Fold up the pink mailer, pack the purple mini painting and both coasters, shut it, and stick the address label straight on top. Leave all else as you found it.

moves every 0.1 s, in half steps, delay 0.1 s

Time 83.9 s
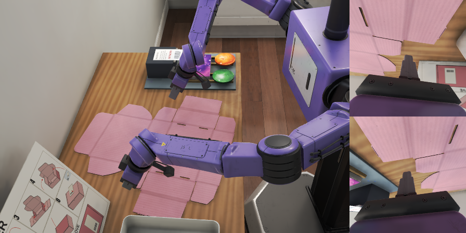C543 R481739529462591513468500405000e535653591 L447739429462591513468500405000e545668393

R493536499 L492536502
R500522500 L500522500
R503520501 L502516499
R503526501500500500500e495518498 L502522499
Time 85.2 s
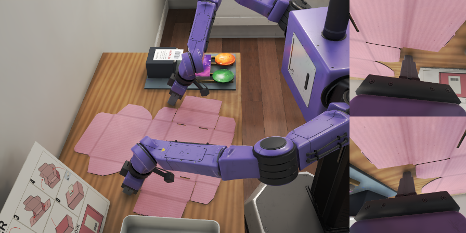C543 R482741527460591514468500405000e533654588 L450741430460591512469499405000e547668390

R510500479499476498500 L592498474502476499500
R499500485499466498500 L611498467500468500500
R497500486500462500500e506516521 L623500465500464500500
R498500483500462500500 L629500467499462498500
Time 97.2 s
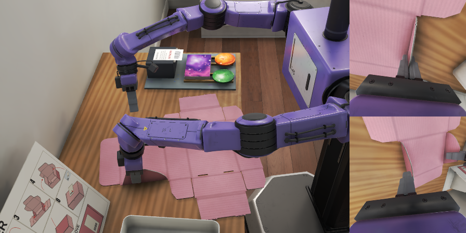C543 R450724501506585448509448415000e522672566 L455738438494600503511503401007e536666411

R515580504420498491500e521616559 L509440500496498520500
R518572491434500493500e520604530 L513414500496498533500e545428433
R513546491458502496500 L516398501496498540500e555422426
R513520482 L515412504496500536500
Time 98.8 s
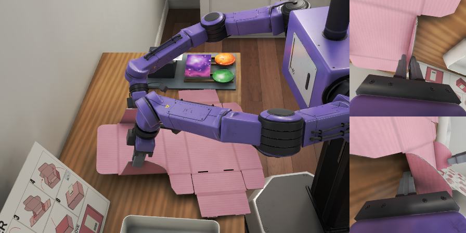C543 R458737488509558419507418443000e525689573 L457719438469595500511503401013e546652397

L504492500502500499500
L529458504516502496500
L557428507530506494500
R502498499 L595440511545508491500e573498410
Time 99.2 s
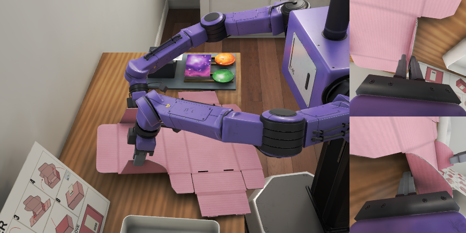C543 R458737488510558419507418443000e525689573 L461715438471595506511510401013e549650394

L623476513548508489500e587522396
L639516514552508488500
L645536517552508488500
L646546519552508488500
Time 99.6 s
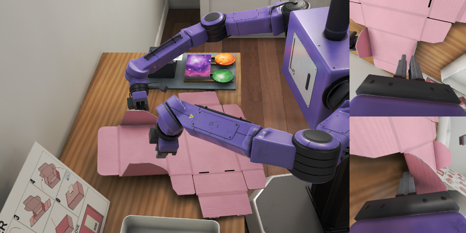C543 R458737488510558419507418443000e525689573 L481713440477591533508536407013e564655376

L645552522552508488500
L636566526552508488500
L627580530552510488500
L620594534552510488500
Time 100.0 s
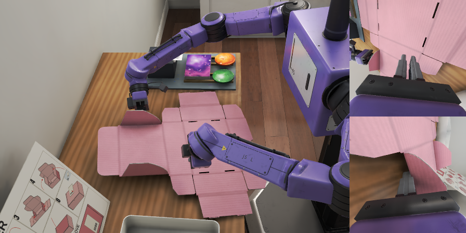C543 R458737488509558419507418443000e525689573 L504723444484579559507560421013e581666365

R503496501 L610596532550508488500
R514468502 L579590523536506491500
R529436504e507472546 L544576512
R548414507e512462565 L518552504
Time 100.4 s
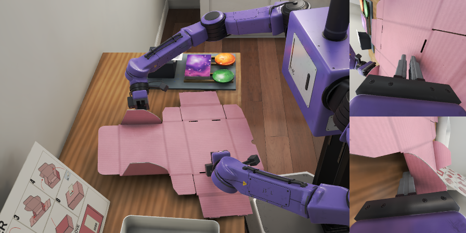C543 R460733488509558419507418443000e525687576 L518738448490565576507576436012e588674362

R561412510e521464574
R577422511499498498500 L504522500e496508502
R589432507 Le495508503
R600450504
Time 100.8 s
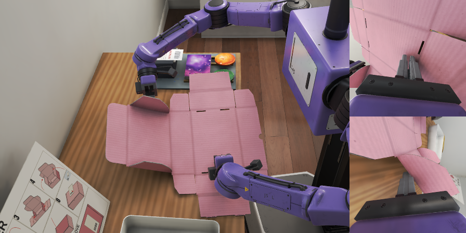C543 R471720491509558419507418443000e530682589 L519739449491563577506577437008e588675362

R607466505
R610484510
R611502512
R489502496500500500500e498504496 L497502499500500500500
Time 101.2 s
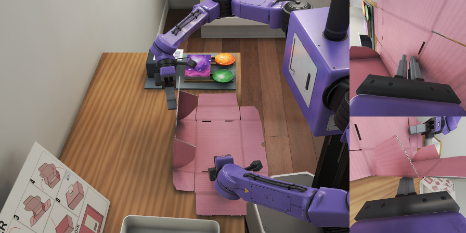C543 R488716492509558419507418443000e537678600 L519740448492563577507578438010e588675362

Re479504472
hold
hold
L499504498498498501503
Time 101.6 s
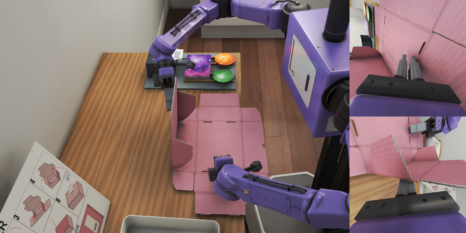C543 R482716491509558419507418443000e534679597 L519739448492562578507578438011e589676362

L499504498497498499503
R493500504502502499540 L499504498497498499503
R466498526511508499540 L499504498499500498497
R437492554520514499540 L499502498496500500500
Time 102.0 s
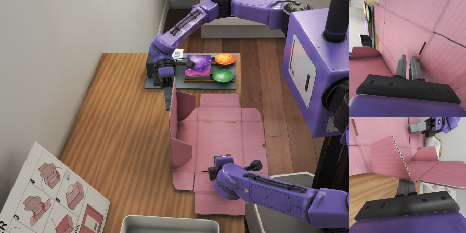C543 R481716492508559419506419442031e534678597 L519739449492563578507578438011e589676362

R423486583529520499513 L504486503479506506500
R432476601531522500500e512456514 L504470509460510513500
R472464601537522502500e523450529 L505464524445516519500
R516456590543520501500 L504470538436516521500
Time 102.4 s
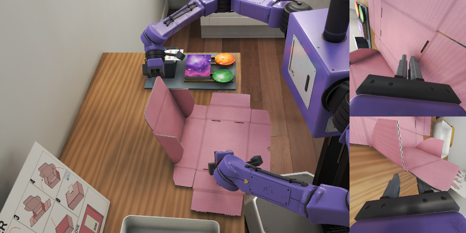C543 R471712506499571430498430429044e536671599 L519736450492574566500567425010e587672362

R550452551553512498500 L504482547436514523500
R561454514564506497500 L502492548436508525500
R559462484572502497500 L503504546438498529500e403422562
R550470466578502499500 L503512541440490532500e395420581
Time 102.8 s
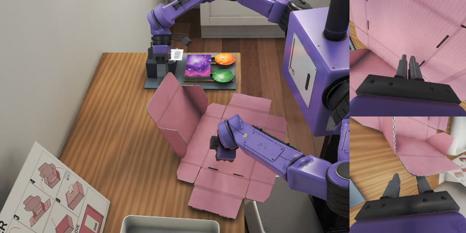C543 R479705512497590456493456411044e537658598 L520734458484592536487534407010e572660370

R538482454579502501500e463408371 L502516539441484534500e389418605
R523490448575502503500e464420352 L502516539445484534500
R513496460555500502500 L501512529463488525500
L501506515481492516500
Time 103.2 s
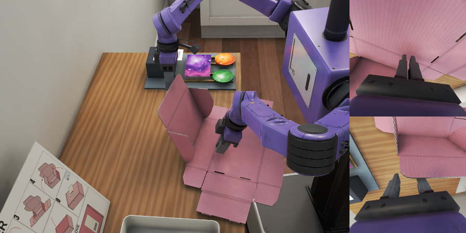C543 R483703505497600495492495400044e532645577 L520737464465593505492502400010e555648388

R504500491512500501500
R503500496
hold
hold
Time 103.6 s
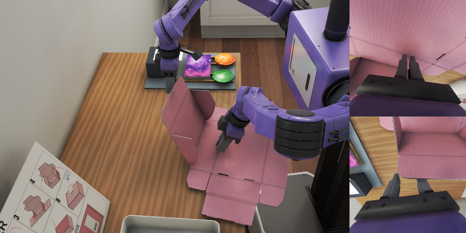C543 R484703503496600500492500400044e531643574 L521737464462592502493499400010e554646390

L500500500
hold
hold
hold
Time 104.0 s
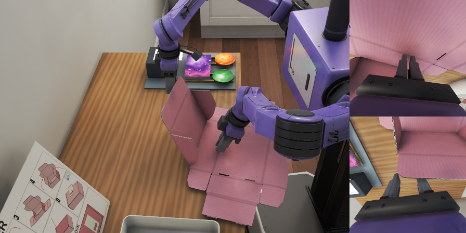C543 R484703503496600500492500400044e531643574 L521737464462592502493500400010e554646390

hold
hold
hold
hold
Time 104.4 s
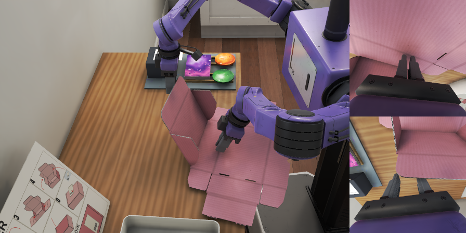C543 R484703503496600500492500400044e531643574 L521737464462592502493500400010e554646390

hold
R488462508500502500500 L502510499499514498500
R479424515499504503500 L504520500499526498500
R480390519500506504500e523460497 L508528498501536497500
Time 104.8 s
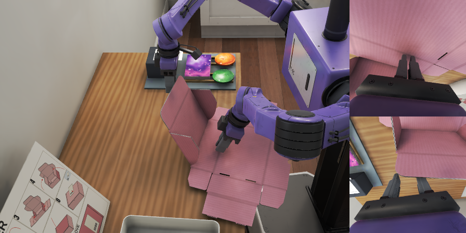C543 R482698504496600500491500400044e532641573 L521738464463593504488499401010e554648389

R500384518500508504500e528458502 L510528497502538499500
R532402511500508504500 L508520498502528499500
R563430505500508504500 L504510498
R592462496500508504500
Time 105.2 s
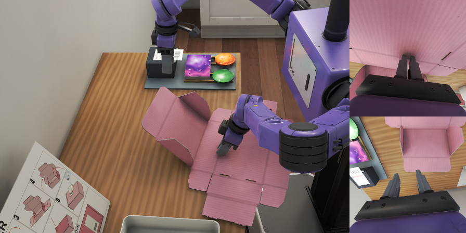C543 R485681507493600500487499401044e537634575 L522741464464593511471500404010e556651385

R607486491500508504500e539468538
R615514485500508504500e534478537
R612538482500506504500e524488530
R595566484499506503500e513498521
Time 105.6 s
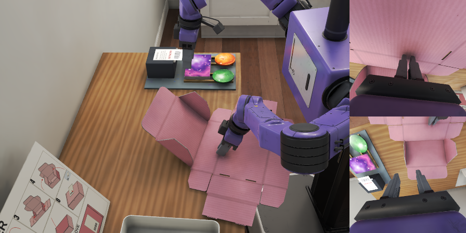C543 R503681504489599500482498402044e543629581 L522741464464593511470500405010e556652385

R572586487499508503500e501508515
R547606492499508503500e488518508
R530610494499508503500e479524504
R516582496
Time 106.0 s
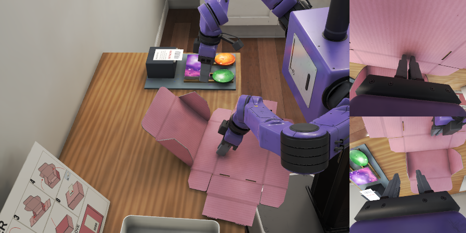C543 R513697503487599501478498402044e543631582 L522741464464593511470500405010e556652385

R508546498
hold
hold
hold
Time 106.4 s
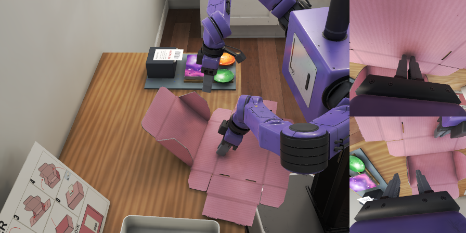C543 R514703503487599500477497403044e541633583 L522741464464593511470500405010e556651385

hold
R482526504496502493500
R465552511493504486500
R455578513491506482500e468558512
R457588512493504486500e466562508
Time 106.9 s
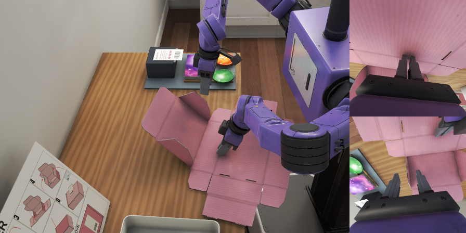C543 R510709504493600497475496403044e538638584 L522741464464593511470500405010e556651385

R471594505496502491500e467558501
R485596501e470550495
R495582498e478538491
R498560496500500500500
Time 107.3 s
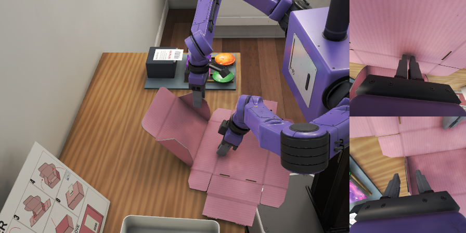C543 R506724505497600496474495404044e533646584 L522741464464593511470500405010e556651385

R501532497
R501514497
hold
hold
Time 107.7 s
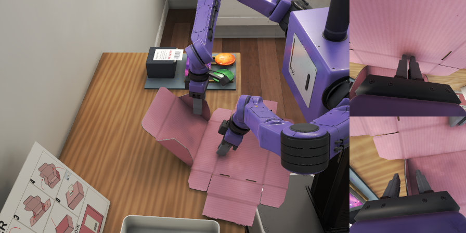C543 R506728504497600496474495404044e532648583 L522741464464593511470500405010e556652385

hold
R498500501500500500460 L504496498
R498500501500500500460 L506480499
R500500500500500500468 L512462496499500498500
R499498498 L513450496499498498500
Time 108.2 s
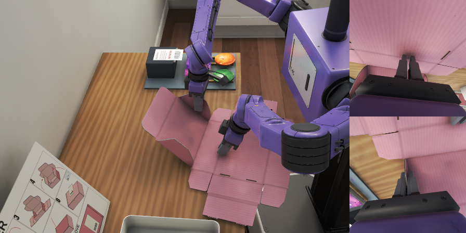C543 R506729504497600496474495404007e532648583 L523737464465593511470500405010e557650384

R489492496502496499500 L507460496500490500500
R473484491505492497500 L492478497500482500500e500484509
R443484484506484499500 L481494498500474500500e487490518
R418488478504478500500 L475500499500472500500e480492523
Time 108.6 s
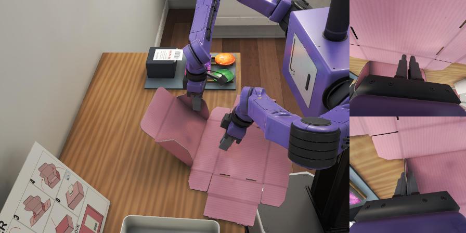C543 R501726503498600498480498402007e531648580 L522733463464593508480500402010e559646385

R400494474503472501500 L475500499500470500500e480488528
R392496471500470500500 L475500499498470501500e480488528
R390498468498468501500 L475498499498470501500
R392500467498468501500e473544433 L475500499501470502500
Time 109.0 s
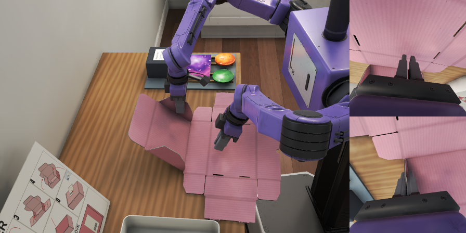C543 R485726499499600499494499400007e526653571 L518734463463593502495500400010e556645389

R398504466496468502500e475548432 L475500499501472502500
R406508469496470502500e480550434 L478502500500472500500
R422514474495474503500 L485514501500480500500
R439518481493480504500 L491524500
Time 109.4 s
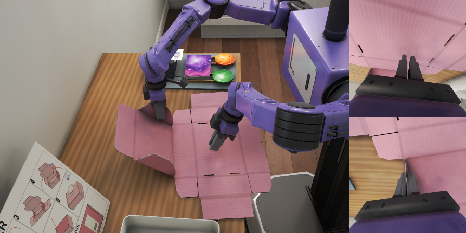C543 R470727494500600497512497401007e523661560 L514734463463593496511500401010e553643394

R463514489 L497524499
hold
R493502499
hold
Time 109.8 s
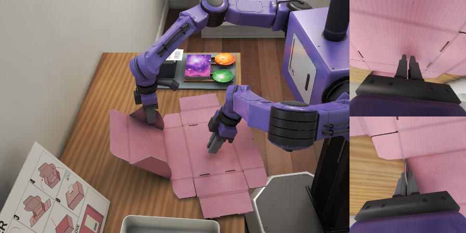C543 R465728493499600495517495402007e522663557 L514737463463593495512500401010e551644395

hold
R500500500
L501506502500500500540
L504516504500500500540
L504524504500500500540
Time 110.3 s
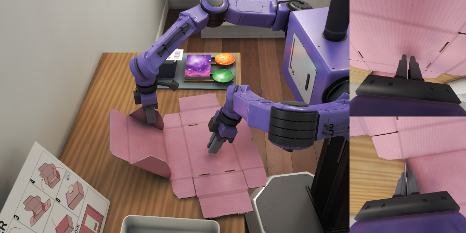C543 R465729493499600495517495402007e522663557 L514737463463593495512500401031e551644395

L504524503500500500538
L501520502
L500516500
R502496499 L500512500
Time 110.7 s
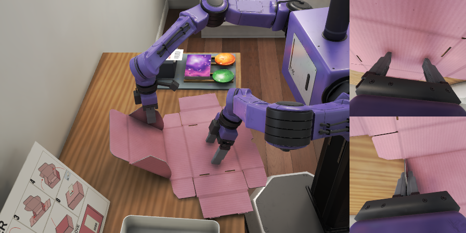C543 R465728493499600495517495402007e522663557 L515741464463593495512500401084e550646397

R503488501499500503500
R507476501499498507500
R514462502497498513500
R524450504496500520500
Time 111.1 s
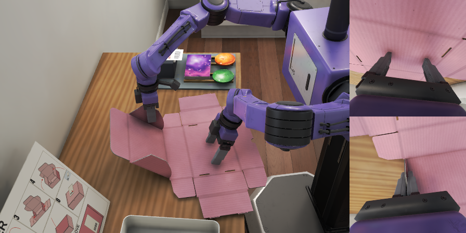C543 R466726493495600494517495402007e523661560 L515741464463593495512500401084e550646397

R536440504496500524500e519452560
R547436505496500529500
R559438506496498533500 L500512500500498500500
R569444508496498536500
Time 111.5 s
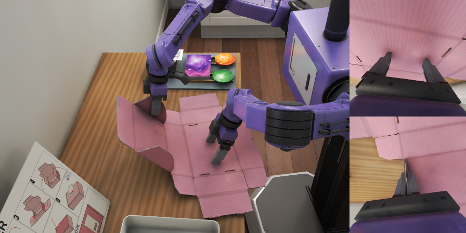C543 R471717494478597492517496402007e527652570 L515741464463593496512500401084e550646396

R576452509494498537500e538450564
R581464511495498534500e538458557
R584474512495498534500e535464547
R586486511496498531500e531468536
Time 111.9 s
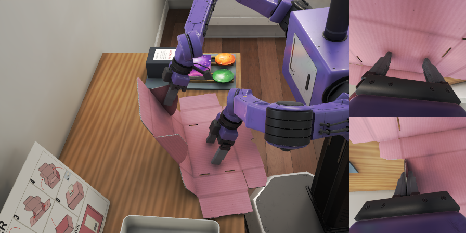C543 R483710495456589489519497402007e533644580 L515741464462593496512500401084e550646397

R589496512496500531500e526472525
R586508511496500529500e520476513
R583520510497500526500e512480501 L499512498
R574528510496500524500
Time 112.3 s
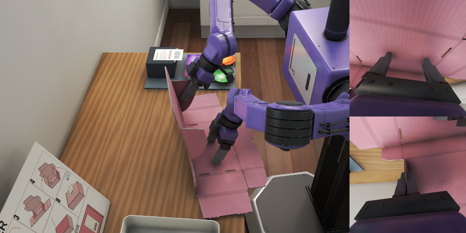C543 R498709497436576487519499402007e537639583 L515741464462593496512500401084e549646397

R564534508497500521500
R547532505498500514500
R526524503499500507500
R510518502
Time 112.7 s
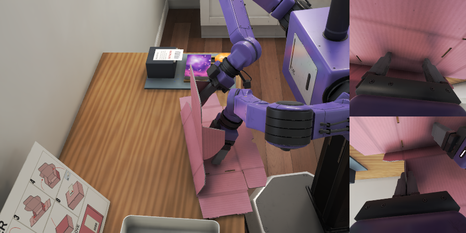C543 R507712498428567486519500402007e537637580 L515741464462592496512500401084e549646397

hold
hold
hold
R484500499504500480500
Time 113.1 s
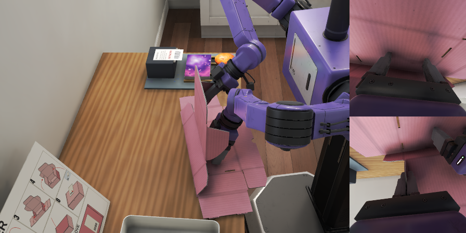C543 R508713498427566485519500402007e537637580 L515741464462592496512500401084e549646397

R468490498505500466500
R451484495508500449500e503518532
R441484494508500440500e493524517
R436490492509500433500e482528500
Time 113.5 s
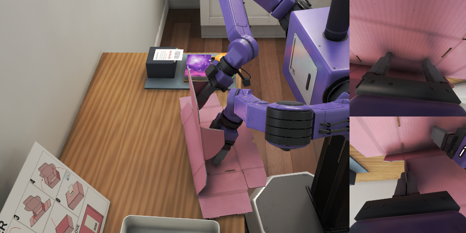C543 R503711498439578487520499402007e537639584 L515741464462592496512500401084e549646397

R433494491509500433500e472528476
R435498490508500436500
R437502489506500445500
R437504489504500462500
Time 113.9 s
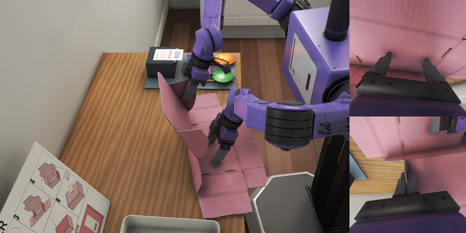C543 R491709496474596492518496402007e533643579 L515741464462593496512500401084e549646397

R437508489502500481500
R441512489500500500500e483522475
R448516490498500510500
R463514494497500513500
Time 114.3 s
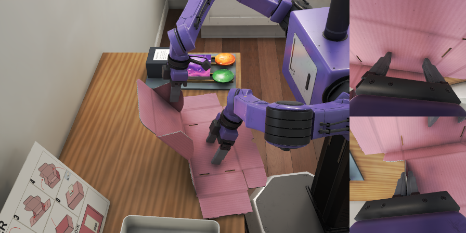C543 R482710495479598492518496402007e530646574 L515741464462593496512500401084e550646397

hold
hold
hold
hold
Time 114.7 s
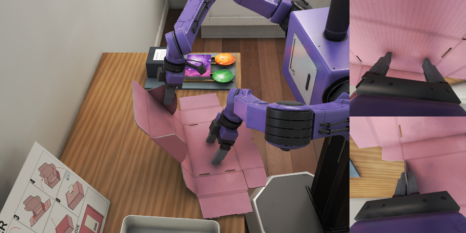C543 R480711495476597492518496402007e530647574 L515741464462593496512500401084e550646397

R496502497500500500540 L499512498499498498460
R496502497500500500540 L499512498499498498460
R497502499500500500529 L499512498499498498460
L500512496500498500460
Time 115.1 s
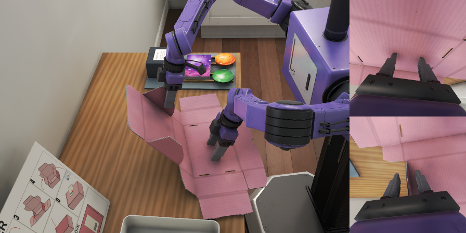C543 R479711495476597492518496402047e529647574 L515741464463593495512500401043e549646397

L500512496499498498464
hold
hold
L496512497500500500500
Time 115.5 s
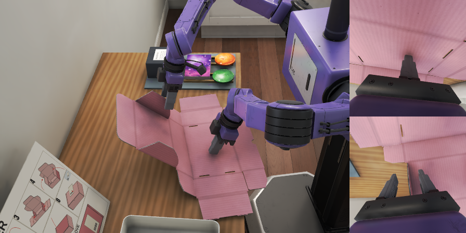C543 R479711495476597492518496402056e530647574 L515741464463593495513500401000e549645397

R512494501
R536480504
R558466509 L496500497
R572456511e528466533 L496480497e509494491
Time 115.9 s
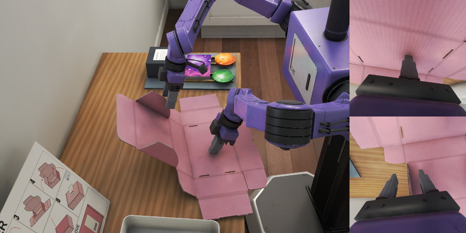C543 R483709495476597491518496402056e531644576 L515741464463593495513500401000e550645397

R585464513504488500500e527472536 L496470497509502496500
R599484515513466503500e524480535 L495472498528506488500
R610508514520446508500e517490530 L494486496544508480500
R612530509524432508500e509500522 L491498496553510476500
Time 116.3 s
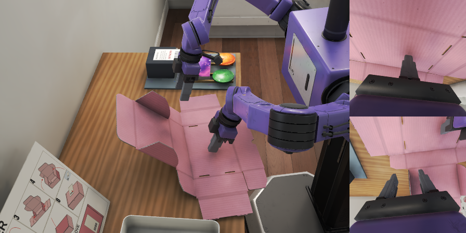C543 R497704497475597492528499404056e536640582 L514737464466594503511507401000e555648388

R607546505525428510500e500506509 L488502495556512474500
R604560502527428509500e492510497 L489502496557512476500
R603566500525428510500e487512487 L489502496557510476500
R602568498525428510500e483512475 L489502496557510476500
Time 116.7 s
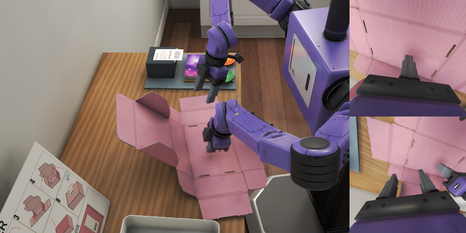C543 R514711498472596495562515423056e535642582 L513737463482592534509536407000e564660375

R599568493525428510500e479512462 L490502494548508480500
R595568484525428510500e473514442
R588568470525428510500e469516419 L495504498
R580568454524428508500e468522395 L498512501504502500500
